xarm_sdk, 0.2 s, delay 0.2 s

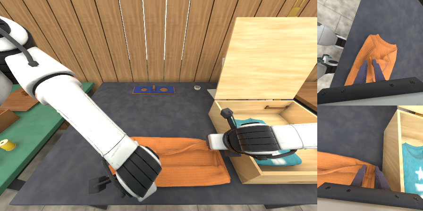R 395 -250 839, 44 -12 -89, -3 -99 11, 36. L 297 85 841, 31 20 -93, 81 46 37, 22. Base. Head 0 42. Camera 154 0 1287, 74 0 -67, 0 -100 0
right.set_servo_cartesian([394.9, -249.9, 838.6, 172.7, -26.1, 1.7])
right.set_gripper_position(236)
left.set_servo_cartesian([296.8, 84.7, 840.8, 158.2, -1.0, 120.1])
left.set_gripper_position(144)
base.move(0.0, 0.0, 0.0)
head.move(0.0, 42.1)

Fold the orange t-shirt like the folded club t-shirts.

right.set_servo_cartesian([385.3, -250.9, 859.2, 174.4, -20.4, 1.0])
left.set_servo_cartesian([277.0, 71.2, 852.9, 158.3, -0.9, 120.1])
left.set_gripper_position(163)
head.move(0.1, 42.1)
